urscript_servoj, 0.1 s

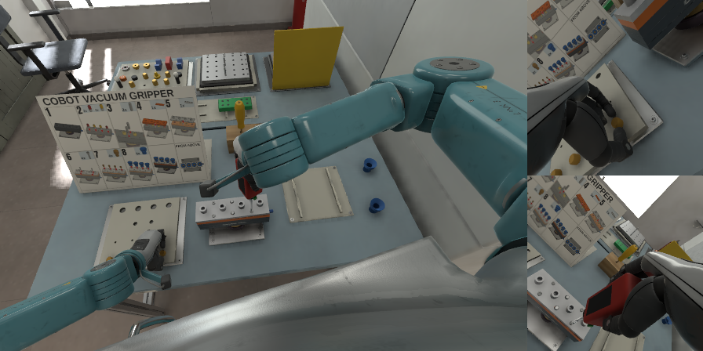R joints 74 29 -91 133 37 -102 103, 360 -71 262, 0 3 -100, 100 -7 0, 34, tips 5 20 123, 25 66 124, 8 72 125. L joints 31 48 -84 108 -3 -53 80, 347 189 13, 0 0 -100, -98 17 0, 11, tips 18 -28 106, 18 -66 108, 6 -43 74. Torso joints 508. Base. Head -17 56. Camera 87 -20 673, 53 -17 -83, -30 -96 0
servoj([1.2966, 0.5083, -1.5818, 2.3215, 0.6406, -1.7783, 1.7948]) # right
rq_move(164) # right
set_thumb([0.005, 0.020, 0.123]) # right
set_index([0.025, 0.066, 0.124]) # right
set_middle([0.008, 0.072, 0.125]) # right
servoj([0.5459, 0.8411, -1.4740, 1.8813, -0.0469, -0.9303, 1.3906]) # left
rq_move(225) # left
set_thumb([0.018, -0.028, 0.106]) # left
set_index([0.018, -0.066, 0.108]) # left
set_middle([0.006, -0.043, 0.074]) # left
set_torso([0.508])
set_base([0.000, 0.000, 0.0000])
set_head([-0.3007, 0.9771])

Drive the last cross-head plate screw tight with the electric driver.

servoj([1.2884, 0.5073, -1.5878, 2.3111, 0.6390, -1.7855, 1.8068]) # right
rq_move(203) # right
set_thumb([0.028, 0.063, 0.106]) # right
set_index([0.022, 0.050, 0.119]) # right
set_middle([0.006, 0.048, 0.115]) # right
servoj([0.5473, 0.8401, -1.4741, 1.8804, -0.0445, -0.9307, 1.3891]) # left
rq_move(224) # left
set_thumb([0.018, -0.028, 0.107]) # left
set_index([0.017, -0.066, 0.108]) # left
set_middle([0.006, -0.043, 0.073]) # left
set_base([0.000, 0.000, -0.0002])
set_head([-0.2984, 0.9755])
